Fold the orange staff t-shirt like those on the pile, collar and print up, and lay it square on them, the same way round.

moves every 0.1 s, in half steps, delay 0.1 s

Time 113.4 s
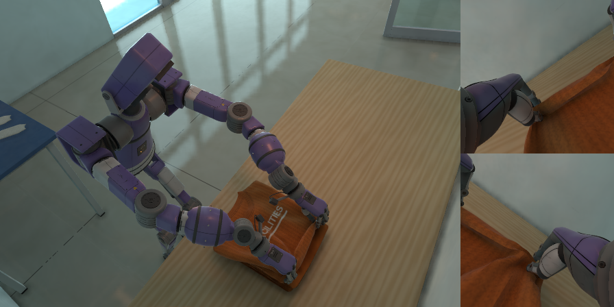C548 R522764351522597486581474448002t523533624i521552626m503547625r488547621e420706381 L552764394522597486419526552003t510467625i521450626m504447628r486449623e488708479

R503504495t498538482i497475488m502492495r499503501 L505502497t509459481i497522489m501515492r501501499
R505496495t494514497i500499500m500514503r497521505 L505494497t506484497i500498501m499493500r499487503
R507494494t492475503i500536503m499544504r497543504 L505494497t504525503i500462503m500461501r497458502
R505494497t492459500i500548499m499553500r499548500 L505494497t505543499i500449499m502449498r498450499
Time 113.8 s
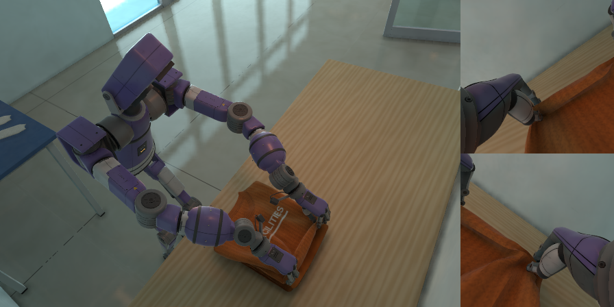C548 R522763351522597486581474448006t522534625i522555627m506555627r485559625e420705381 L552764394522597487419526552006t511465625i522445627m501442628r486442625e488708479

R503494497500500500500t495453497i498546496m499542497r501537496 L503492497t504552495i498454496m502462497r502464497
R502494498t497458490i499527494r503519496 L502492498t503542490i499475495m502481496r504485497
R502496500t498469489m499508498r502509497 L502494498t502529490i500492498m501492498r503492497
R502496500t498479491i501504499 L502494498m501496499
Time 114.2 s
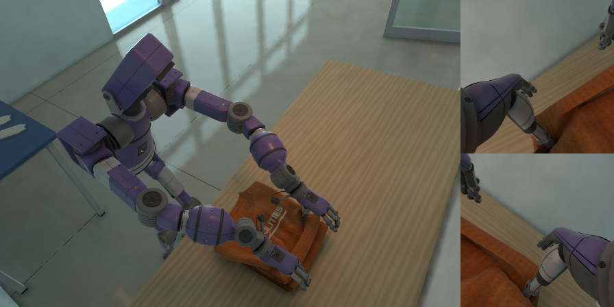C548 R523762350522597486581474448096t515486622i520603625m504605626r487604623e420705382 L553762393522597486419526552096t516517621i521394624m504397626r487398624e488707479

R502494500m500501499 L502494500t500508496
R503492497t500497498 L504492499t499505498
R503492497t500501500 L503492497t498501499
R503492497t500504502 L502492498t498494502
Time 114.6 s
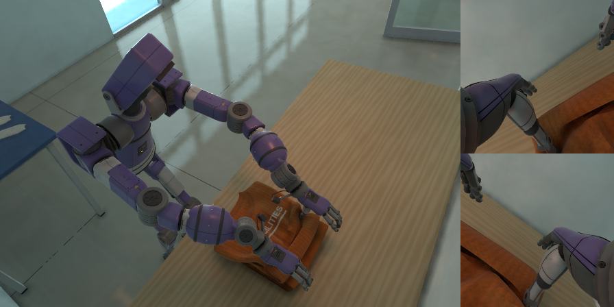C548 R524761350522597486581474448096t514473616i521606624m504606625r487607621e421704382 L554760393522597486419526552096t517522619i521394624m504394626r488393622e488707478

R502488498t501511505 L502490500t498493503
R500484500500500502500t501512505 L502486502500500502500t499491504e502484500
R498478500 L500478502
R498472500503500503500t500505502 L500470502502500502500
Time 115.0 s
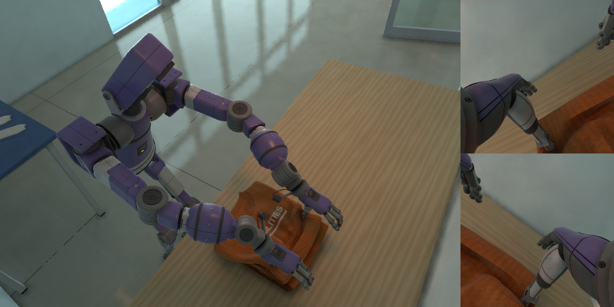C548 R524758350521597486582475448096t515484621i521606624m504606625r487607621e421703382 L554758393521597486419525552096t515515622i521394624m504394626r488393622e488705478

R494464501 L497464505503500503500
R490454502503502503500 L495454507503500505500
R484452503503502505500 L491450516503500505500
R481448506503500505500 L488448521503502505500
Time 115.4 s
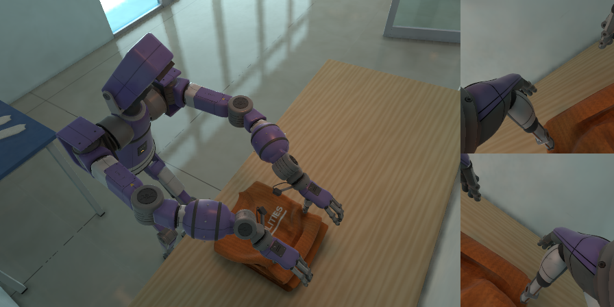C548 R522748350518598488582478447096t515487623i521606624m504606625r487607621e419696379 L553748395518598489418521553096t515513623i521394624m504394626r488393622e490699481

R475448509503500505500 L487448523503502505500
R471446508503500505500 L483448526503500505500
R465448510504500507500 L480450531503500505500
R462452512504502507500 L477452534503502505500e513466542
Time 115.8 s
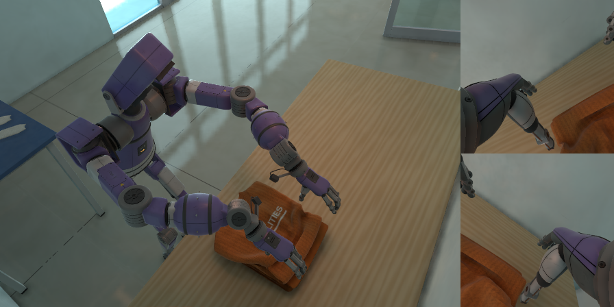C548 R517738352515598490583482446096t515487623i521606624m504606625r487607621e415691375 L550738400515598491418518554096t515513623i521394624m504394626r488393622e493694487

R460454515505502505500 L473454537503502505500
R456456516505500505500 L471454537504500507500
R452456516503500505500 L468456540506500507500
R449456519503500505500 L464458543505502505500
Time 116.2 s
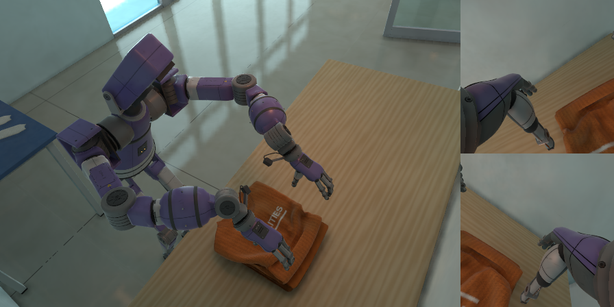C548 R508728355511599493583487445096t515487623i521606624m504606625r487607621e407684369 L544728408511599493417513555096t515513623i521394624m504394626r488393622e495688496

R447460522504500507500 L462460543503502505500
R447462522504502507500 L460462541504500507500
R444464524505502505500e458470485 L458466542504500507500e499474543
R442468525505500505500 L454466543503500505500
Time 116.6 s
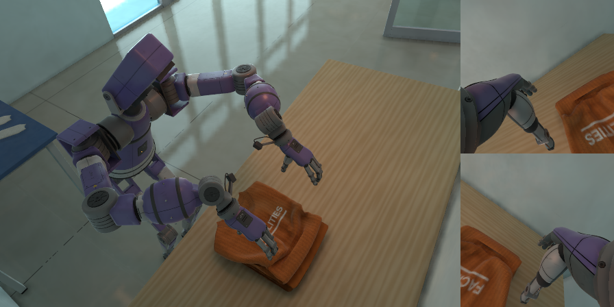C548 R496720360507600495583491444096t515487623i521606624m504606625r487607621e398678364 L535720417507600495417509555096t515513623i521394624m504394626r488393622e496684506

R440470527503500505500 L450470544505502505500
R439472530504500507500 L450474544505502505500
R441476529504500507500 L449476540504500507500
R446482526503500505500 L450480535503500505500
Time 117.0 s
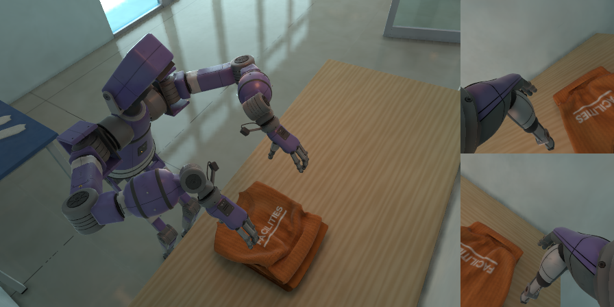C548 R483713366504600497583496444096t515487623i521606624m504606625r487607621e389673361 L525713427504600498417505556096t515513623i521394624m504394626r488393622e496680515

R454486522503502505500 L457486530503502505500
R461490519 L464490524
R473492516503500503500 L473494516503500503500
R480496512 L482496512
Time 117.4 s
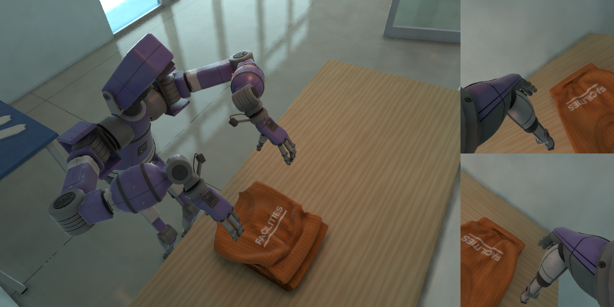C548 R473711371501600499582499443096t515487623i521606624m504606625r487607621e382671360 L516710433501600499418501557096t515513623i521394624m504394626r488393622e495679521

L491498504
R496500501 L496500501
hold
hold
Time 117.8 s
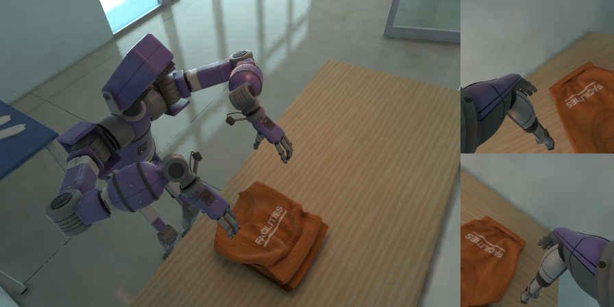C548 R471710372500600500582500443096t515487623i521606624m504606625r487607621e380671359 L514710434501600500418500557096t515513623i521394624m504394626r488393622e495678522

hold
hold
hold
hold
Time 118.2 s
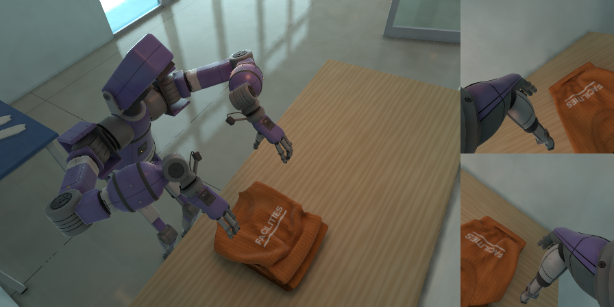C548 R471710372500600500582500443096t515487623i521606624m504606625r487607621e380671359 L514710434500600500418500557096t515513623i521394624m504394626r488393622e495678522

hold
hold
hold
hold
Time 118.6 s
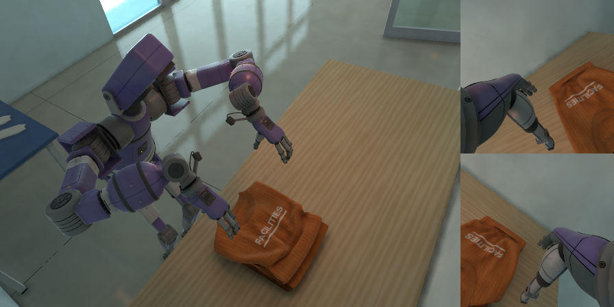C548 R471710372500600500582500443096t515487623i521606624m504606625r487607621e380671359 L514710434500600500418500557096t515513623i521394624m504394626r488393622e495678522

hold
hold
hold
hold
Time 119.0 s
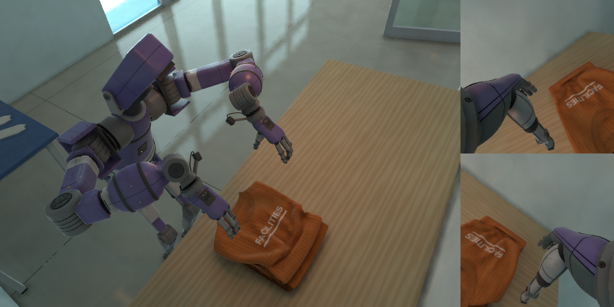C548 R471710372500600500582500443096t515487623i521606624m504606625r487607621e380671359 L514710434500600500418500557096t515513623i521394624m504394626r488393622e495678522

hold
hold
hold
hold
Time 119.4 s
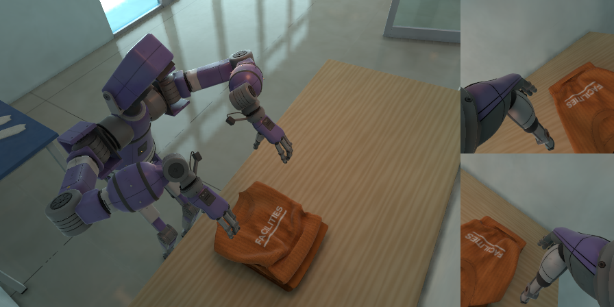C548 R471710372500600500582500443096t515487623i521606624m504606625r487607621e380671359 L514710434500600500418500557096t515513623i521394624m504394626r488393622e495678522

hold
hold
hold
hold
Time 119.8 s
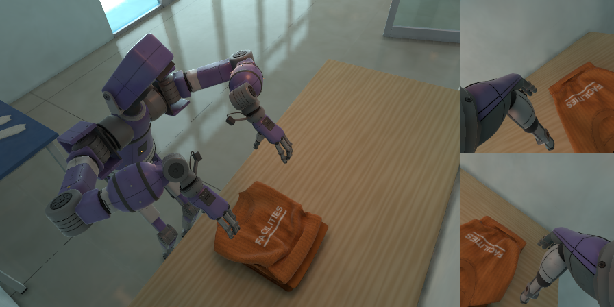C548 R471710372500600500582500443096t515487623i521606624m504606625r487607621e380671359 L514710434500600500418500557096t515513623i521394624m504394626r488393622e495678522

hold
hold
hold
hold
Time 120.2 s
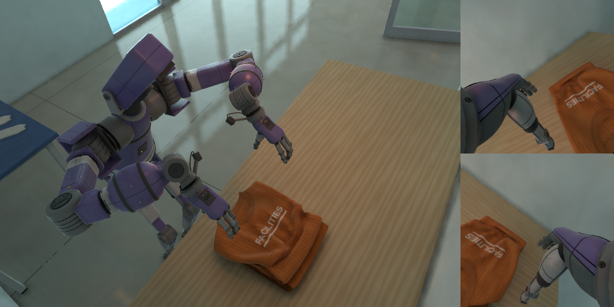C548 R471710372500600500582500443096t515487623i521606624m504606625r487607621e380671359 L514710434500600500418500557096t515513623i521394624m504394626r488393622e495678522

hold
hold
hold
hold
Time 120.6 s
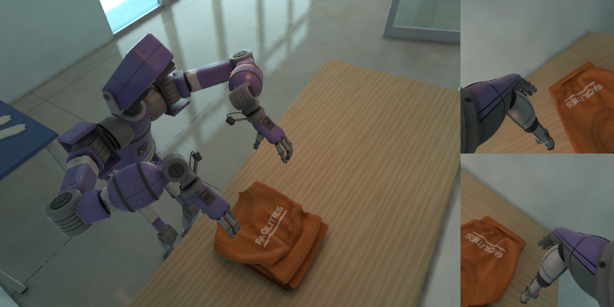C548 R471710372500600500582500443096t515487623i521606624m504606625r487607621e380671359 L514710434500600500418500557096t515513623i521394624m504394626r488393622e495678522

hold
hold
hold
hold
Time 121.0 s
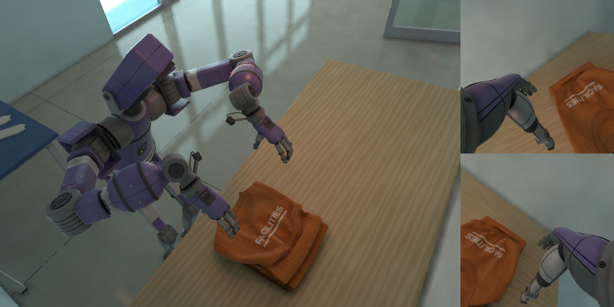C548 R471710372500600500582500443096t515487623i521606624m504606625r487607621e380671359 L514710434500600500418500557096t515513623i521394624m504394626r488393622e495678522

hold
hold
hold
hold
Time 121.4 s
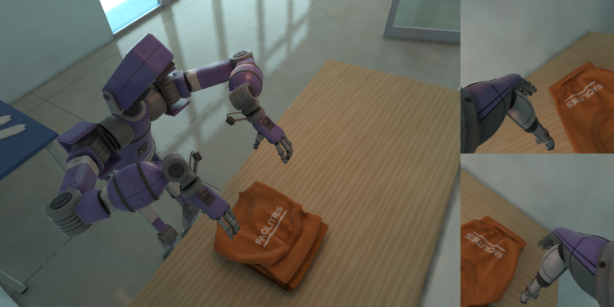C548 R471710372500600500582500443096t515487623i521606624m504606625r487607621e380671359 L514710434500600500418500557096t515513623i521394624m504394626r488393622e495678522

hold
hold
hold
hold
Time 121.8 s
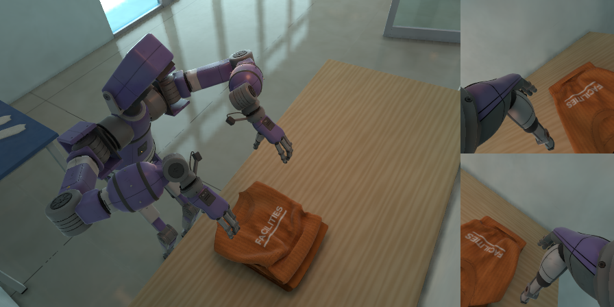C548 R471710372500600500582500443096t515487623i521606624m504606625r487607621e380671359 L514710434500600500418500557096t515513623i521394624m504394626r488393622e495678522

hold
hold
hold
hold
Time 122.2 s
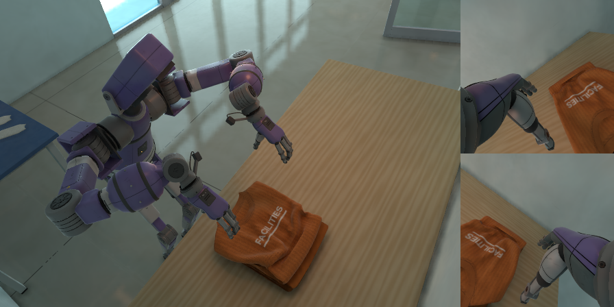C548 R471710372500600500582500443096t515487623i521606624m504606625r487607621e380671359 L514710434500600500418500557096t515513623i521394624m504394626r488393622e495678522

hold
hold
hold
hold
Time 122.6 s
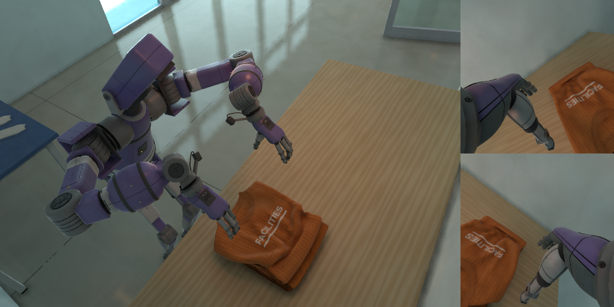C548 R471710372500600500582500443096t515487623i521606624m504606625r487607621e380671359 L514710434500600500418500557096t515513623i521394624m504394626r488393622e495678522

hold
R506504499t500509502i500493501m500496500r500495500 L503502495t500491502i500508502m500504500r500504500
R513508495t500511502i500492501m500495500r500494500 L508506490t500490502i500509502m500505500r500505500
R519512492i500493501m500495500r500495500 L513512485t500492501i500508501r500505500e501498487
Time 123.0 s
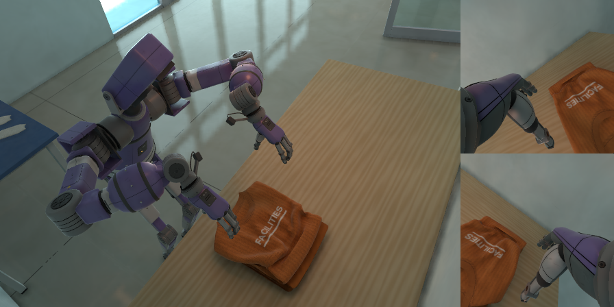C548 R473711372500600500582500443092t515494624i521599625m504603625r487602621e381671359 L515711433500600500418500557092t515506625i521401626m504397625r488397622e495678521

R523514491t500505500i500495500m500495500r500494500 L519516482t500495500m500505500r500505500
R528518490500500498500t500504500i500495500m500495500r500494500 L522518477t500497500i500503500m500505500r500505500
R534522488i500495500m500495500r500494500 L523522475498500498500t500496500i500503500r500505500
R538526486t500504500i500495500m500495500r500494500 L526524470t500496500i500504500m500505500r500505500
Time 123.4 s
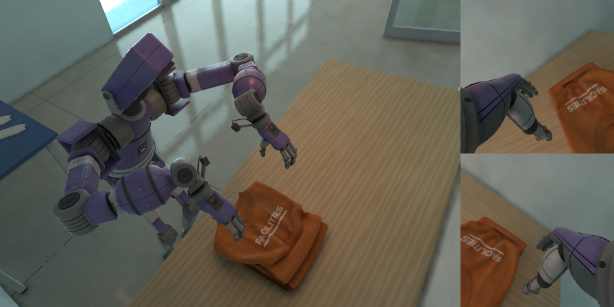C548 R477714370500600500582500443081t515500625i521594625m504598625r487596621e384672360 L518714429500600500418500557082t515501625i521405626m504402625r488402622e495679518

R542528485498500498500t500504500i500495500m500495500r500494500 L530530467t500496500m500505500r500505500
R541530483t500504500i500495500m500495500r500494500 L532532467500500498500t500496500i500503500m500505500r500505500
R541532483499500496500t500504500i500495500m500495500r500494500 L530532467t500496500i500503500m500505500r500505500
R540532485t500504500i500495500m500495500r500494500 L528530467497500497500t500496500i500503500m500505500r500505500
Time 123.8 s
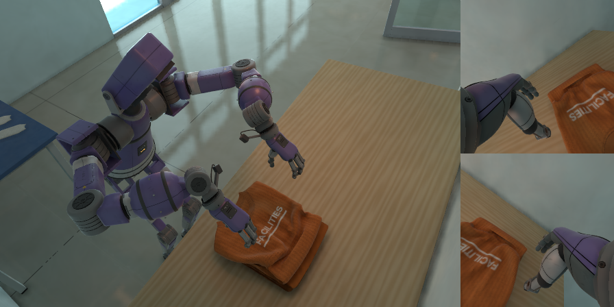C548 R486720366501600499582499443071t515504625i521588625m504591625r487589621e391675362 L525720422501600500418501557072t515496625i521409626m504408625r488408622e496682512

R540534485498500498500t500504500i500495500m500495500r500495500 L528532467t500496500i500503500m500505500r500505500e500512473
R536532486498500498500t500504500i500495500m500495500r500495500 L527532472t500496500i500503500m500505500r500505500e500510471
R534532486t500504500i500495500m500495500r500495500 L525532472500500498500i500503500m500505500r500505500e499514469
R534532486499500496500t500504500i500495500m500495500r500495500e525512513 L523534473499500496500t500497500i500503500m500505500r500505500e499516469
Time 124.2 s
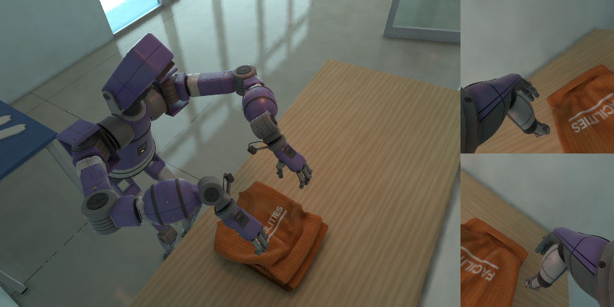C548 R494727363502600498582497443060t515509625i521581625m504585625r487582621e398679364 L530727415502600499418503557063t515491625i521413626m504414625r488414622e496685506

R532532487t500504500i500495500m500495500r500495500 L523532475t500496500i500504500m500505500r500505500e498516474
R530532489497500497500t500504500i500495500m500495500r500495500 L522530477498500498500m500505500r500505500e498516474
R528536490t500504500i500495500m500495500r500495500 L520536477498500498500t500496500i500504500m499505500r500505500e497518478
R527530490t500504500i500495500m500495500r500495500 L520532477t500496500i500504500m499505500r500505500
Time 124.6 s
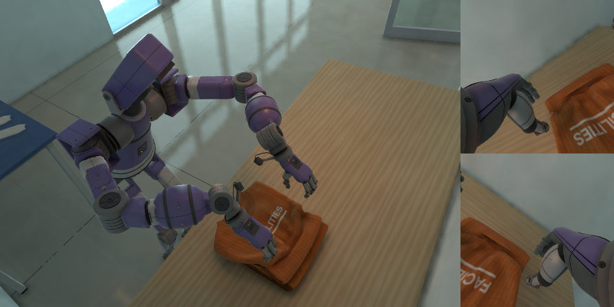C548 R501734360504600497582495444049t515514625i521575625m504579625r487576621e403683366 L535734410504600498418504557054t515488625i521417626m504420626r488421622e496688499

R525534491500500498500t500504500i500495500m500495500r500495500 L518534480t500496500i500504500m500505500r500505500
R523532491t500505500i500495500m500495500r500495500 L517532482498500498500t500496500i500505500m500505500r500505500
R521532493498500498500t500505500i500495500m499495500r500495500 L515532484497500497500t500496500i500505500m500505500r500505500
R519532492t500505500i500495500m499495500r500495500 L513532485t500496500i500506500m500505500r500505500
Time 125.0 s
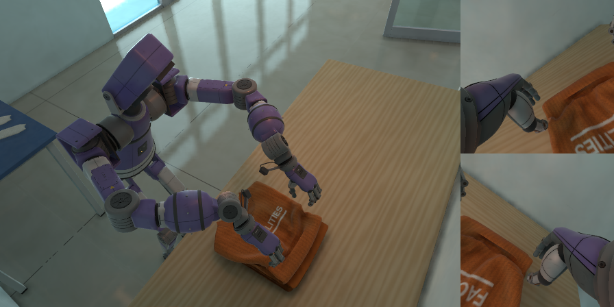C548 R506741358505600497582495443037t515519625i521569625m504573625r487570621e408687369 L539741406505600497418506557043t515483625i521423626m504427625r488427622e495692494

R517534494498500498500t500505500i500495500m500495500r500495500 L511532485500500498500t500496500i500506500m500505500r500505500
R515534493499500496500t500505500i500495500m500495500r500495500 L512532487t500495500i500506500m500505500r500505500
R513534495t500505500i500495500m500495500r500495500 L510534488498500498500t500495500i500507500m500505500r500505500
R511534495t500506500i500494500m500495500r500495500 L508534490497500497500t500495500i500507500m500506500r500505500
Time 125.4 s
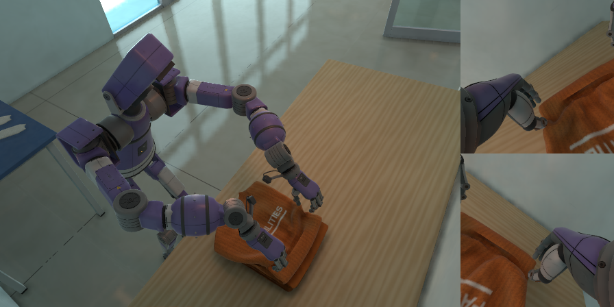C548 R510748357506600496582493444025t515525625i521563626m504567625r487563621e411691372 L542748403506600496418507557031t515478625i521430626m504433626r488433622e494696490

R512532497498500498500t500506500i500494500m500495500r500495500 L507534492t500495500i500507500m500506500r500505500
R510532498t500506500m500495500r500496500 L507532494t500495500i500507500m500506500r500505500
R505530497t500506500m500495500 L505532495500500498500t499494500i500507500m500506500r500505500
R503530497500500498500t500506500m500495500 L503528495t499494500i500506500r500505500
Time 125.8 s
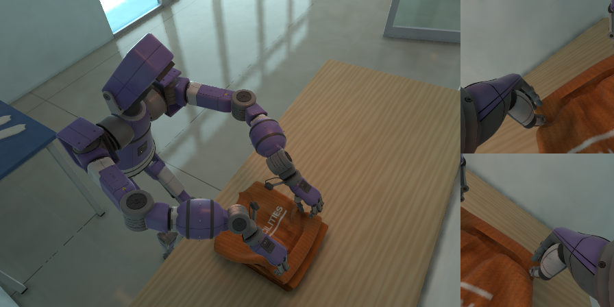C548 R512756356507600495582492444011t515532625i521556626m504560625r487557621e414697374 L543756401508600495418509557015t515471625i521440626m504441626r488440622e493701487

R504526499t500504499i500498499m500499500 L502526498t500494500
R502520500500500498500t501512496i500494498m500497499 L502520498498500498500t500494500e498504498
R500516500498500498500t500502500i500501500m500499500 L502516500t500496499i500504499m500502499r500505500
R500512500 L500512500t500497500i500500499m500500499r499500500
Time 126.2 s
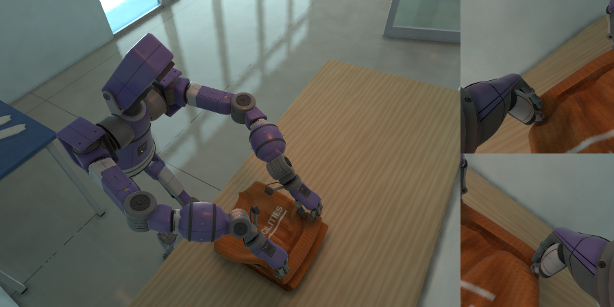C548 R513760356508600495582490444000t516541623i521553624m504557625r487557621e415699375 L544760400508599494418510557006t515465625i521444626m504443626r488443622e492703487

R500512500i500503501 L500512500
Li500498500m500499500
Rt500499500 Lr500499500
hold
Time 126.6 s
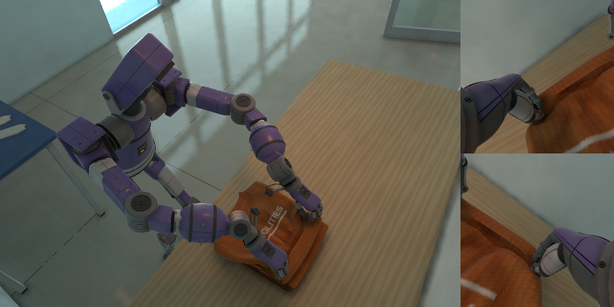C548 R513762356508599494582490444004t515538625i521556626m504556625r487557621e415700375 L544762400508599494418510557004t515463625i521444625m504444625r487443622e492703486

hold
R500506500 L500506500
R500512500 L500512500
R500514500 L500514500
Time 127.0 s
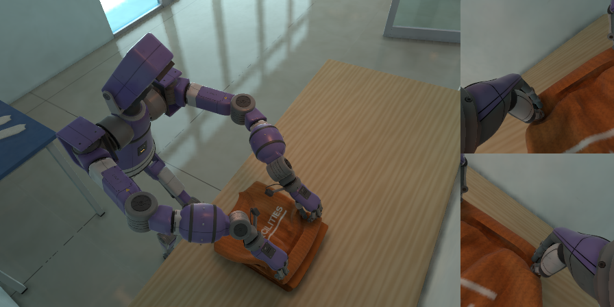C548 R513763356508599494582490444004t515537624i521556626m504556625r487557621e415700375 L544763400508599494418510557004t515463625i521444625m504443625r487443622e492704486

R500512500 L500510500
R500510500 L500510500
R500510500 L500510500
R500510500 L500510500
